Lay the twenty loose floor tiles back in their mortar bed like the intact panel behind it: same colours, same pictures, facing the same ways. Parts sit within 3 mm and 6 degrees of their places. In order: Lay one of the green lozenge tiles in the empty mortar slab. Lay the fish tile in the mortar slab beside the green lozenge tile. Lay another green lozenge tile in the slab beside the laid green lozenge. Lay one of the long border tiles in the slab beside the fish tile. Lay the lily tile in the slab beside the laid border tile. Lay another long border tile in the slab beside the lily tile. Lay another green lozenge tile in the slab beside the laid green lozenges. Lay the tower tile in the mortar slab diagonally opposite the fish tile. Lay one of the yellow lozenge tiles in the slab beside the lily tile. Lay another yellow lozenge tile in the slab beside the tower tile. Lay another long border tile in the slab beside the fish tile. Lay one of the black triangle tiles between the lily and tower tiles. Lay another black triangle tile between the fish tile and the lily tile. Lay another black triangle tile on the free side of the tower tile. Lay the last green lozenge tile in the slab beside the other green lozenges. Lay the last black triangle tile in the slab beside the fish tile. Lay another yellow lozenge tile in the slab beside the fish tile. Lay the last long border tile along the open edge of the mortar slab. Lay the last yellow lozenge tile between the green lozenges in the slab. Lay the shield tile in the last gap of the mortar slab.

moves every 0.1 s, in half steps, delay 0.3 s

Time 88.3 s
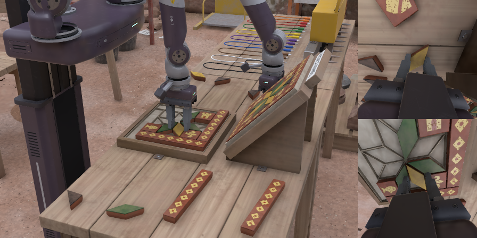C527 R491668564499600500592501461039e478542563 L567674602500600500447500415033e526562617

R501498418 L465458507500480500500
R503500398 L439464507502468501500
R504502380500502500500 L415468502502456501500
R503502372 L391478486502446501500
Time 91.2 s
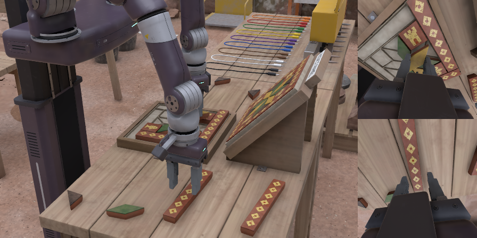C527 R494666485499600501590501457047e467550510 L505662575500600500538500407033e496537587

R510532534500504500500 L499520502499500497500
R505522519 L498516504
R501512509 L497508501
L498504504500500500500
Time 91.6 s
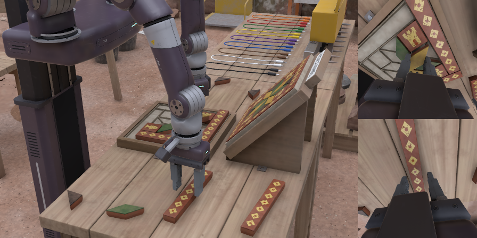C527 R497673491499600501589501454047e470554513 L505666575500600500538500407033e496540586

R499500502498500499460 L499500502500500500510
R499498502498500499460 L498500504500500500506
R499498502500500500470
hold
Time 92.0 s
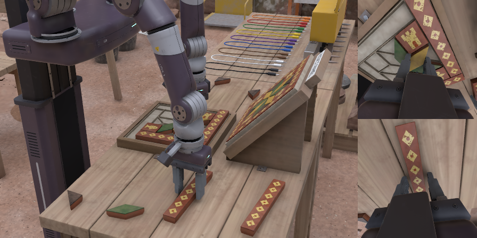C527 R497676493499600501588501453047e471557514 L505668575501600500537500407033e497542585

R499490502 L499490502
R499478502 L499478502
R496464509 L503472508500498500500
R490454524 L511478520500496500500
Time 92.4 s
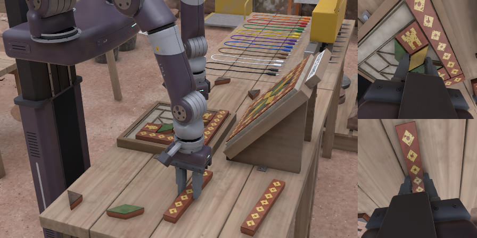C527 R497676493499600501588501453031e471558514 L505668575501600500537500407039e497542585

R483452547 L524488536500490500510
R476456568500498500500 L537496552500486500500
R468466593500496500500 L551500566500482500500
R461474611 L563504578500478500500
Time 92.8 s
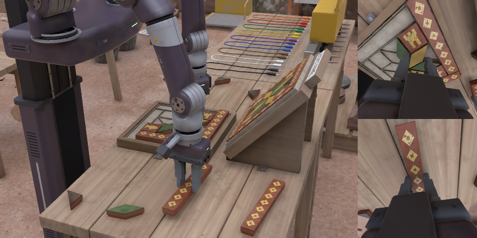C527 R497671495499600501588501453031e471551515 L506664576501600500539500408039e497538587

R454482622501496503500 L568504586500474500500
R453488625501496503500 L571504590500472500500
R453494625502496501500 L572504588500474500500
R453496625502496501500 L575506587501474498500
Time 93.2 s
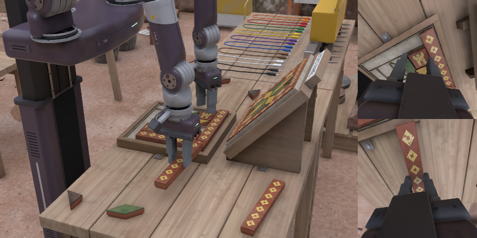C527 R491663512500600500589500454031e470540525 L516664589501600500550500413049e507538597

R452498623502496501500 L575506587501474498500
R452500623500496500500 L572506588501474498500
R452502623500496500500 L573504591500474500500
R453502624502496501500e468506610 L571504590500472500500e519512549
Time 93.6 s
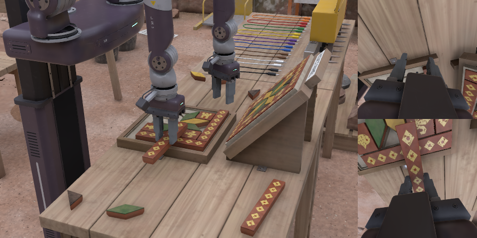C527 R482662538499600500590501457031e472535541 L531666608500600500565500424049e518540613

R457500616502496501500e469504606 L569502585501474498500e523520570
R459500604 L561502577501478498500
R466500583502498501500 L550500562501482498500
R476500557502498501500 L533500542503486499500
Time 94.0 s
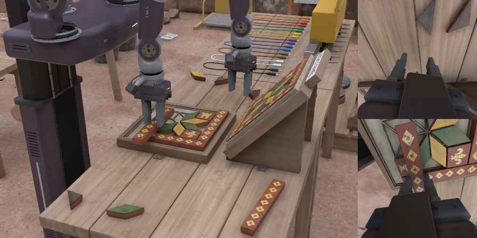C527 R472662563499600499591501459031e470535563 L546667626500600500579500438049e525543630

R486498529502498501500 L519498521
R494498510 L506498507
hold
hold
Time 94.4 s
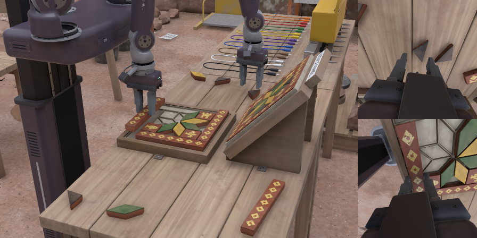C527 R466663581499600499592501460031e465536580 L557668639500600500586500450049e528546640

hold
hold
R496498498
L497496497
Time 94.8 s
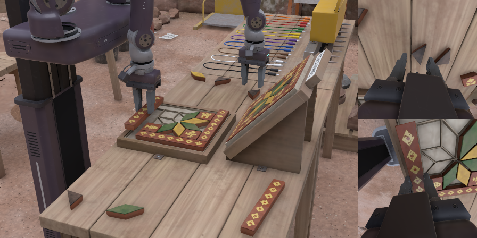C527 R466663582499600500592501461031e465536582 L558668640501600501587500450049e528547641

hold
hold
R496498498
hold
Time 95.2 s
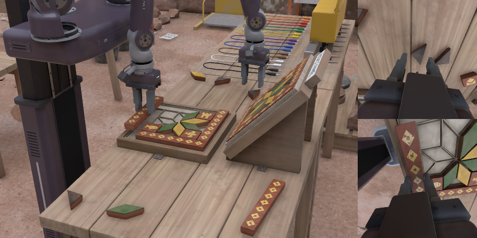C527 R465663582499600500592501461031e465536582 L558668640501600501587500450049e528547641

R498500499 L498500499
R498506499 L498508499
R498514499501498498500 L498518499500502500500
R498524499 L498524499
R498530499 L496524498498502499500
R496526498 L498518499498502499500
